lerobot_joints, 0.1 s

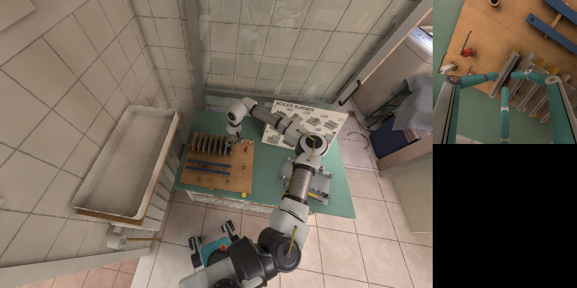R joints 112 53 -111 80 -80 83 146, 622 -316 88, 0 0 -100, 52 86 0, 28, tips 0 -20 200, 18 10 200, -18 10 200. Torso joints 244. Base. Camera 161 -33 991, 47 -18 -87, -36 -93 0
{"j1.pos": 112.4, "j2.pos": 52.8, "j3.pos": -110.9, "j4.pos": 79.7, "j5.pos": -80.0, "j6.pos": 82.6, "j7.pos": 145.8, "grip.pos": 16, "thumb_x.pos": 0.0, "thumb_y.pos": -20.3, "thumb_z.pos": 199.8, "index_x.pos": 17.7, "index_y.pos": 10.0, "index_z.pos": 199.8, "middle_x.pos": -17.7, "middle_y.pos": 10.0, "middle_z.pos": 199.8, "t1.pos": 244.1, "forward.pos": 0.0, "left.pos": 0.0, "turn_left.pos": 0.0}

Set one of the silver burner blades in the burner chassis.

{"j1.pos": 111.2, "j2.pos": 52.9, "j3.pos": -111.1, "j4.pos": 80.2, "j5.pos": -80.8, "j6.pos": 81.0, "j7.pos": 146.2, "grip.pos": 16, "thumb_x.pos": 0.0, "thumb_y.pos": -20.5, "thumb_z.pos": 199.8, "index_x.pos": 17.7, "index_y.pos": 9.9, "index_z.pos": 199.8, "middle_x.pos": -17.7, "middle_y.pos": 9.9, "middle_z.pos": 199.8, "t1.pos": 244.1, "forward.pos": 0.0, "left.pos": 0.2, "turn_left.pos": 0.0}
